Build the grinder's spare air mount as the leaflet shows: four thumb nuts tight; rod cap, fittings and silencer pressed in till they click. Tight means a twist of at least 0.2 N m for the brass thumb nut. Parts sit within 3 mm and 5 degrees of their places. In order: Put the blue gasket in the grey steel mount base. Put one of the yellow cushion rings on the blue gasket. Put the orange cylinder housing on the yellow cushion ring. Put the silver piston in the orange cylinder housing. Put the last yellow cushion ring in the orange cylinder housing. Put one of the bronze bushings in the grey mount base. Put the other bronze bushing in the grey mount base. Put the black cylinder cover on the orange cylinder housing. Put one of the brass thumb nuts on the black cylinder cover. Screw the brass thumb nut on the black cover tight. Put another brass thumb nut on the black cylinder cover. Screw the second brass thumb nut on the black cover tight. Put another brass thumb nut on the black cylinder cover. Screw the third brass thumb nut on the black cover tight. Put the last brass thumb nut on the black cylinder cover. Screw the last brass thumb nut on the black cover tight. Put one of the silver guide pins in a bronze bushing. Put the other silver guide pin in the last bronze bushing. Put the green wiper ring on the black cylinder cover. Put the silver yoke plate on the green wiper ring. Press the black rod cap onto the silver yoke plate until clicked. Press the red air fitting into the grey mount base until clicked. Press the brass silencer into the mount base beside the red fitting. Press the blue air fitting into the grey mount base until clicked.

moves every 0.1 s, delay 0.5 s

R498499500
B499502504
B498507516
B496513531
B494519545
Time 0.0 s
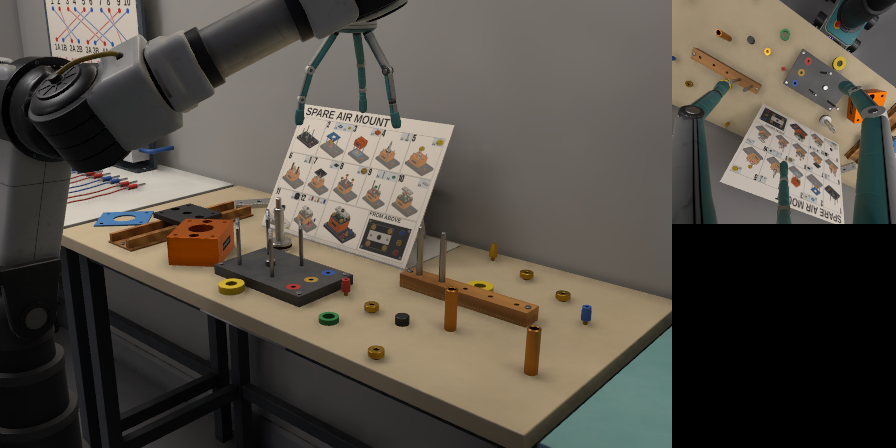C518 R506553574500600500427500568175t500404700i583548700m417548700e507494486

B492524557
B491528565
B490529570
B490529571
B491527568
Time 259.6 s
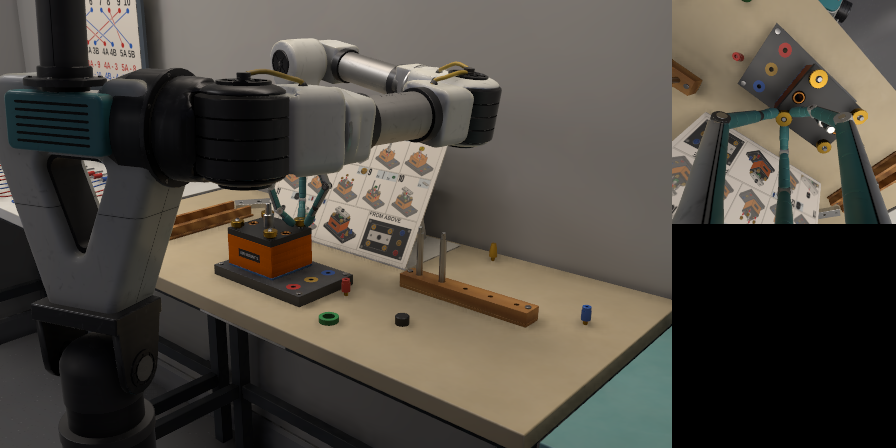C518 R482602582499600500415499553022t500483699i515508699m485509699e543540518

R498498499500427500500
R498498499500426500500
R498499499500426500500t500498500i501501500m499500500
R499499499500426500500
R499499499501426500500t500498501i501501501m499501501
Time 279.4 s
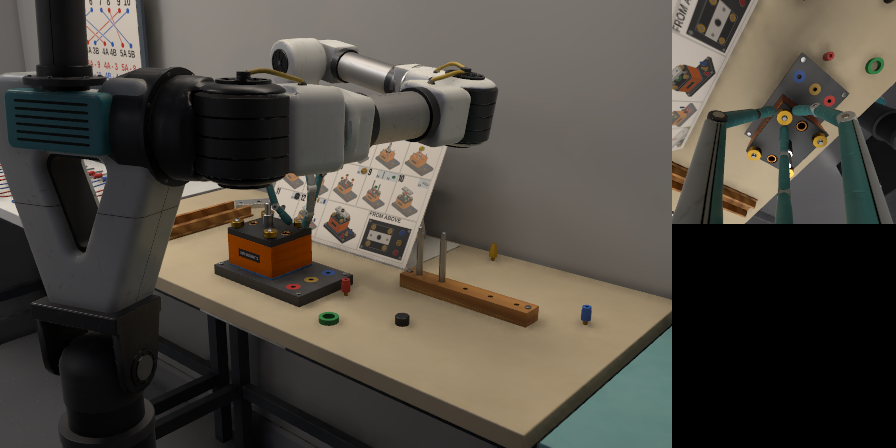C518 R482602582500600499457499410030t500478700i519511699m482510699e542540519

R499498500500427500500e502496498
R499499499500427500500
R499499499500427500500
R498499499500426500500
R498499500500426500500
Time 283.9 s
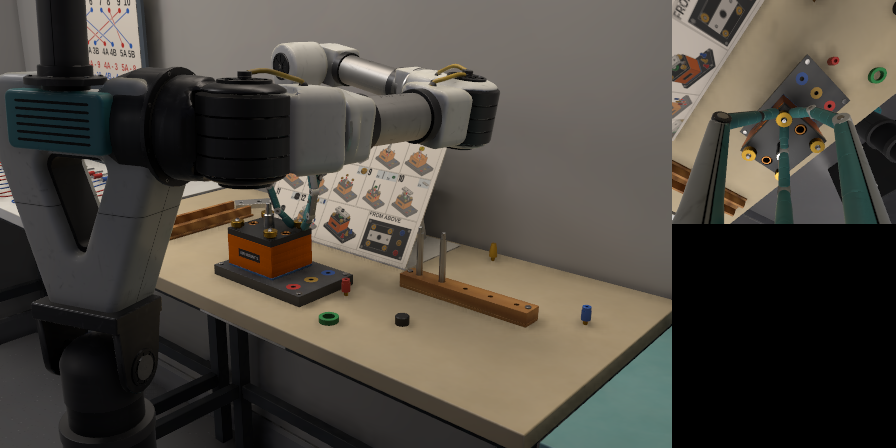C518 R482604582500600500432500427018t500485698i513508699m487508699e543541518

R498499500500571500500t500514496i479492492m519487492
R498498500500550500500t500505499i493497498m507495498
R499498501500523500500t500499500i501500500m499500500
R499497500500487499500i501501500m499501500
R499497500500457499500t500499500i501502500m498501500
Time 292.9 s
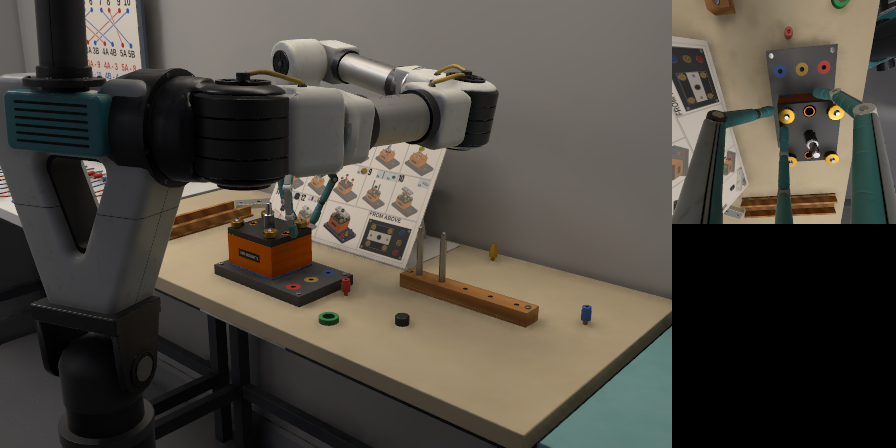C518 R482603583500600501402500480054t500478699i553522703m481511700e542541518

R492462491500468499500t500498500i501500500m499501500
R485458483500458499500i501500500
R478467474499453499500t500499500m499501500e500476500
R471485465499452499500e500481499
R469504461499452499500e500491499
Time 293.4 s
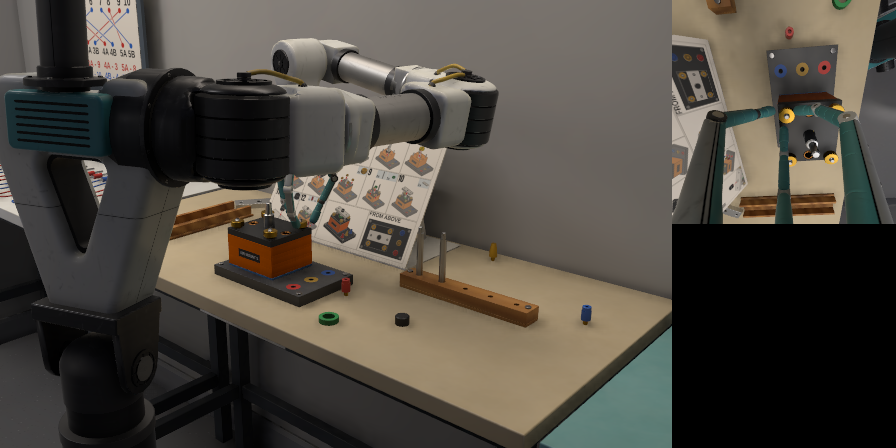C518 R482601583500600501403500474032t500478699i519512699m481511700e542540519

R472524465499452499500
R479535474498456500500
R488530484498469500500
R494519493
hold
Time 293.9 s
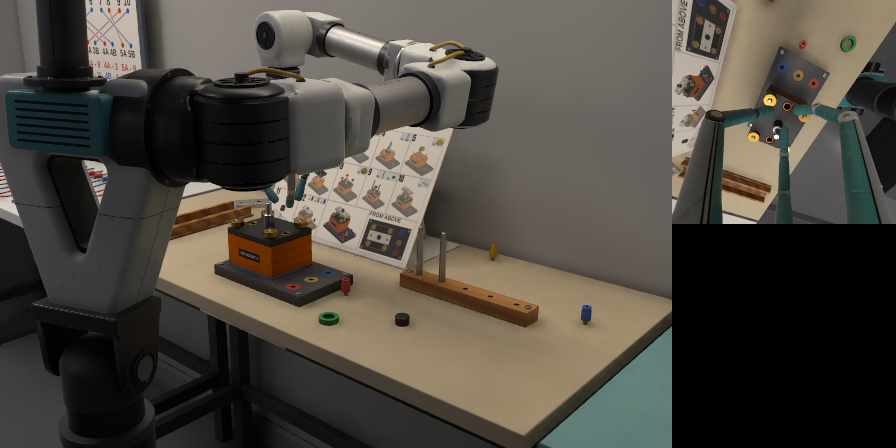C518 R474591573501600501436501423034t500476699i520512699m480512700e542532519

R498503498
hold
hold
hold
R499502502i499499500m501499500
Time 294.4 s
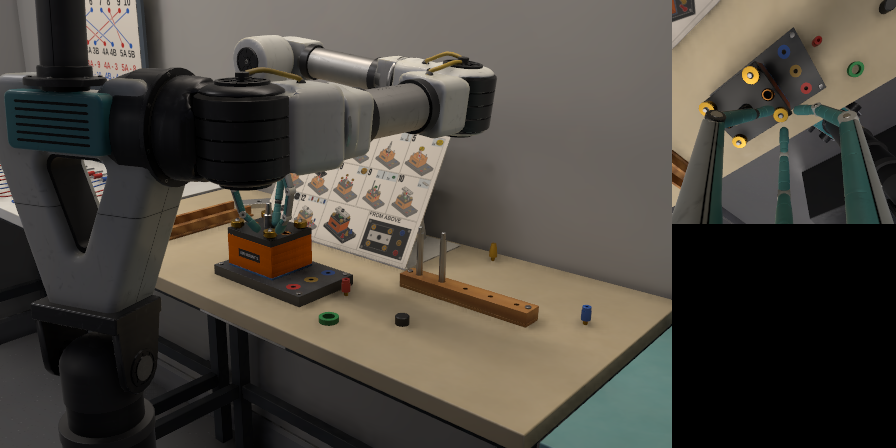C518 R469601567501600500471500404034t500476699i520512699m480512700e542537519

R498505505t500505499i493496498m507496498
R498507505501500500500t500502500i499499500m501499500
R498506503t500505499i494497498m506496498
Rt500499501i503502501m497502501
hold
hold
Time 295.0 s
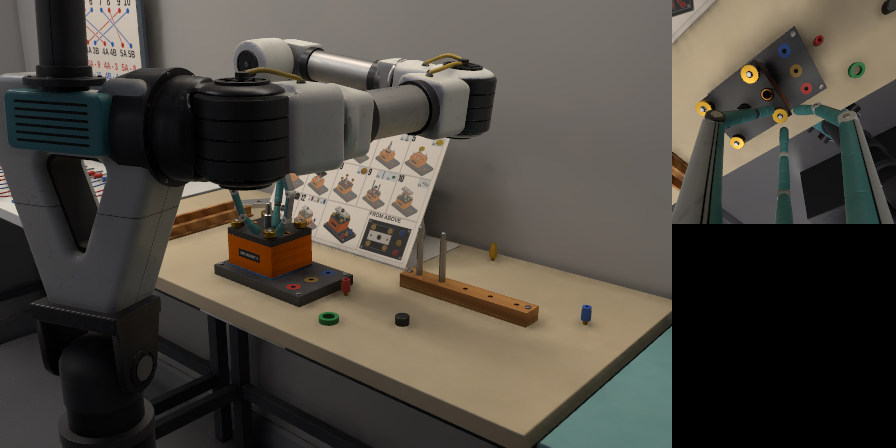C518 R469602567501600499471500404030t500478699i518510699m482511699e542538519

Rt500503500i498499500m502499500
Rt500505500i492496500m507496500
Rt500505500i492495500m504497500
Rt500501500i496498500m504497500
Rt500505498i495497498m506497498
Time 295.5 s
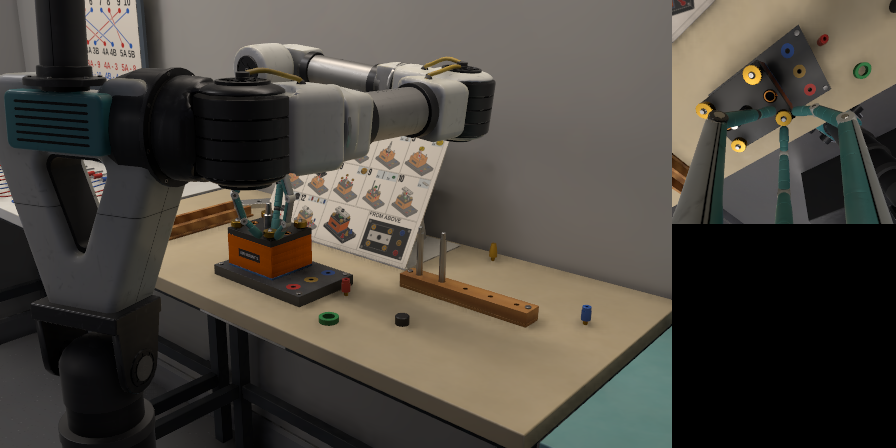C518 R469603568501600500471501404030t500479700i519511699m482511699e542538519

Rt500513496i486492494m516491494
R499500500t500520492i477486489m525486489
Rt500521492i475485488m526485488
Ri475485488
Rt500519493
Rm525486488
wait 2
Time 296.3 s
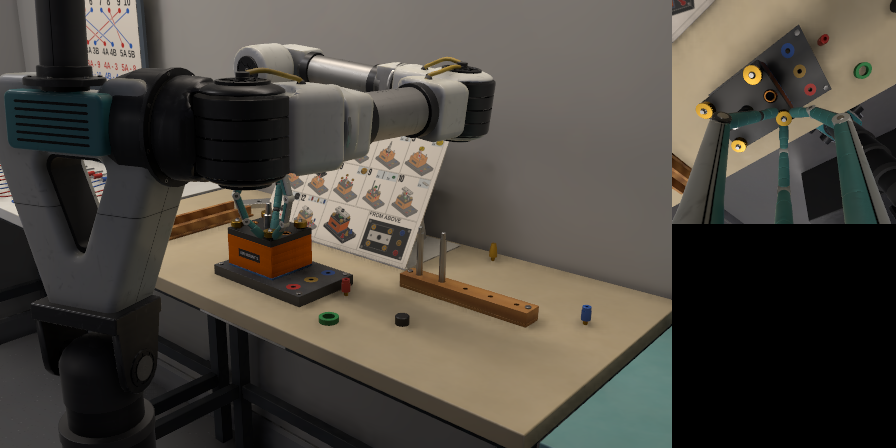C518 R469604568501600500471501404018t500485699i513508699m487507699e542538519

R499499499500506500500t500526490i466480482m534482483
R499499499500511500500t500528489i464479481m536481482
R499499499500516500500i464479480m536481481
R499499499500517500500i463479480
R499499499500518500500
R500499498500519500500i462482480m534479482
R500499498500519500500
R500499498500519500500i460484480m531477482
R499499499500519500500m532475481
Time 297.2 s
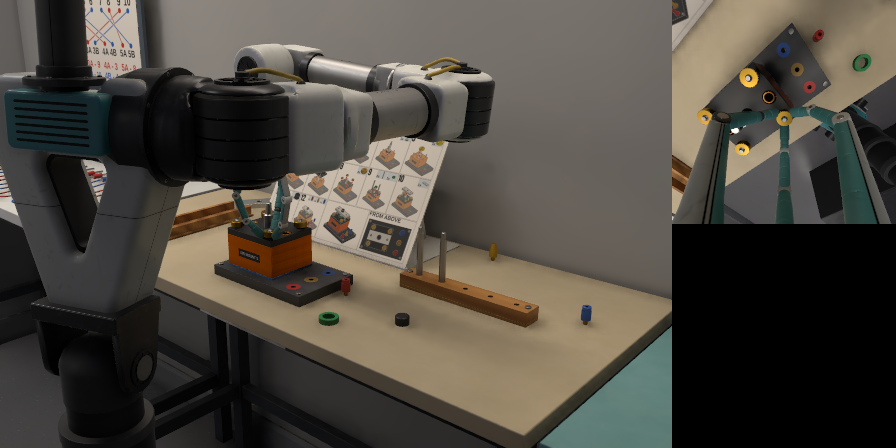C518 R468604568501600500458500409017t500485699i514506699m489509699e542539519

R498498499500518500500i461487481
R498498499500518500500i460488481m532473481
R498498499500518500500i460490481m530471481
R498498499500518500500
R498498499500517500500i459493481m529469481
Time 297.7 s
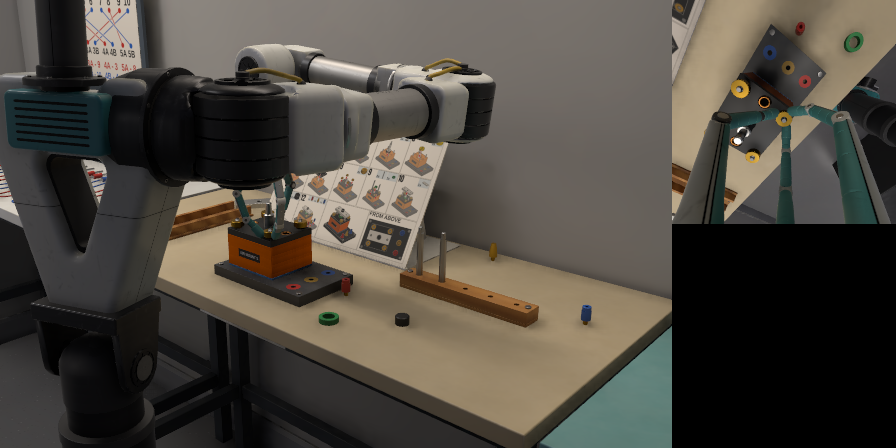C518 R469604568501600500437500422017t500485698i514503698m489511699e542539519

R498498499500513500500i458494481m528468481
Ri458496481m527466481
Ri457497481m526464481
Rt501527489i457498482m525463481
Rt501527489i457499482m525462481
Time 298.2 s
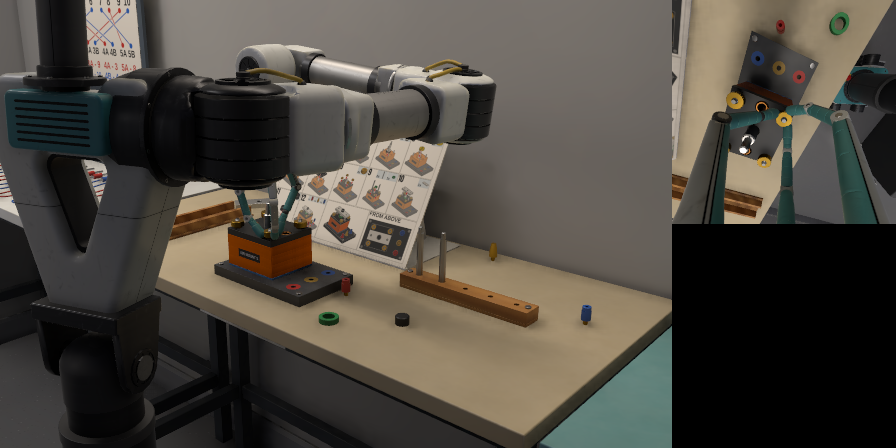C518 R469604568500600500420500440017t500486698i514501698m491513698e542539519

Rt501527489i457500482
R497498500500499500500t501527489i457501482m524461480
R497498500500493500500t501527489i456502482m524460480
R497498500500487500500t501521492i467496486m523472485
R497498500500487500500t500507498i489499497m507490497
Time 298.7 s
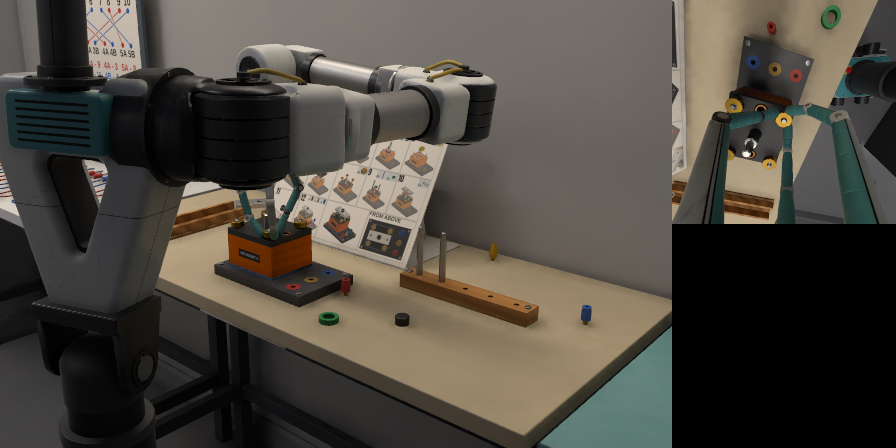C518 R469604568500600500416500445016t500486698i513501698m491513699e542539519

Rt500499500i501500500m500501500
Rt500499500
R498499500t500499500i501501500m499501500
Rt500499500i501502500m498501500
Rt500498500i501502500m497502500
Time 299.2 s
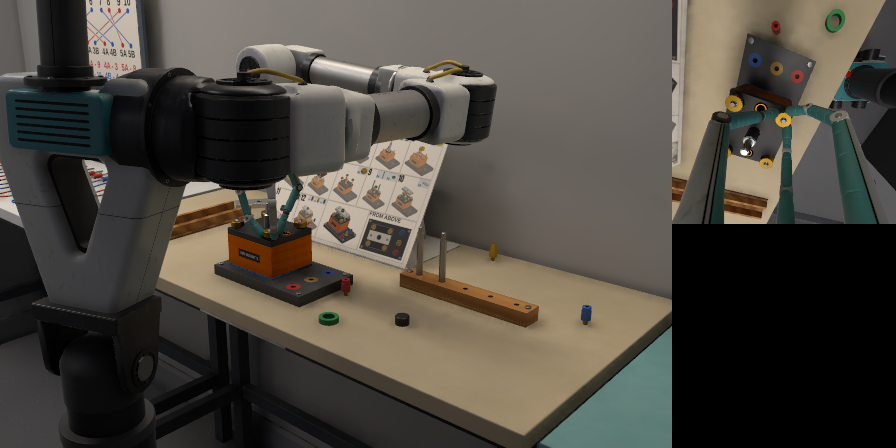C518 R469604568500600500422500437017t500485698i514501698m490512699e542539519

Rt500498499i501502499
hold
Rt500501500
R499496500500498499500
R496478502500489499500t500500501i501503501m498499500
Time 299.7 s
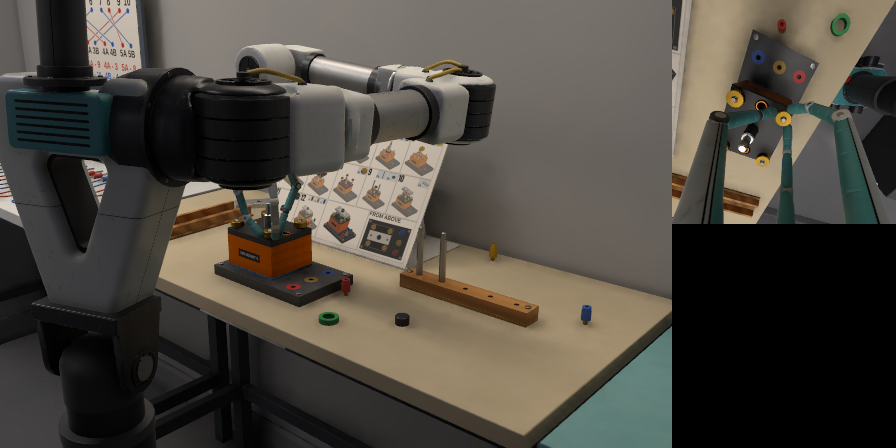C518 R469603568500600500425500434024t500481699i517503699m487514699e542539519

R491460507500477500500t500497500i502505501m495498500
R482450516500468500500t500496500i502506501m495498500
R472453525500463500500t500497501m497498501
R463471533500460500500i501503501
R459491537500458500500m499499500
R465518531500458500500
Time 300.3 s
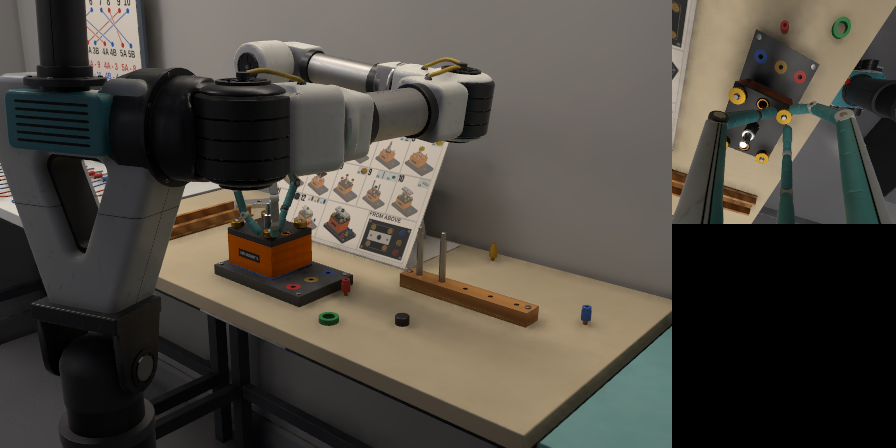C518 R468599569501600500431500427028t500480699i519507698m484514699e540537521

R474537522501460500500
R485537512501471500500
R493525505501483500500
R497511501
hold
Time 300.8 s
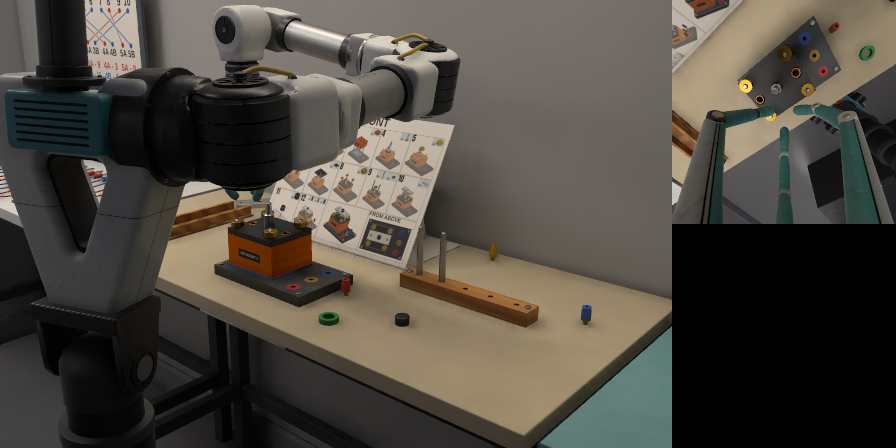C518 R455589581501600499478499402034t500477700i520512700m480512699e527532532

R499502499
hold
hold
hold
R498504499t500501500i499500500
